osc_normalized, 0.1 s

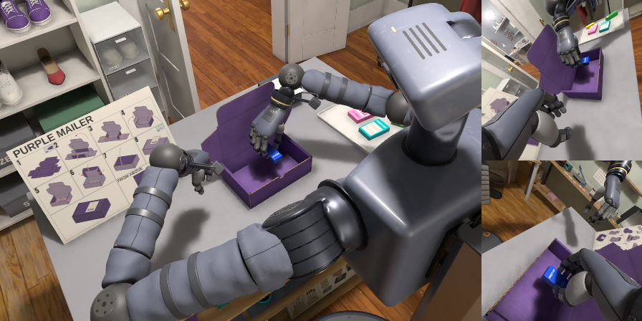R 521 0 109, 0 -1 -100, -21 98 -1, 25, tips 14 29 124, 21 71 125, 4 67 126, -13 66 122, -28 67 109. L 464 243 173, 0 0 -100, -71 70 0, 29, tips 15 -25 125, 21 -69 125, 4 -68 125, -12 -69 122, -28 -71 110. Base. Camera -218 448 988, 62 -29 -73, -50 -86 -8

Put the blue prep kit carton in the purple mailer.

[-0.008, 0.112, -0.065, 0.000, 0.000, 0.000, 0.79, 0.000, 0.000, 0.000, 0.000, 0.000, 0.000, 0.000, 0.000, 0.000, 0.000, 0.000, 0.000, 0.000, 0.000, 0.000, 0.000, 0.000, 0.000, 0.000, 0.000, 0.000, 0.40, 0.000, 0.000, 0.000, 0.000, 0.000, 0.000, 0.000, 0.000, 0.000, 0.000, 0.000, 0.000, 0.000, 0.000, 0.000, 0.000, 0.000, 0.000]
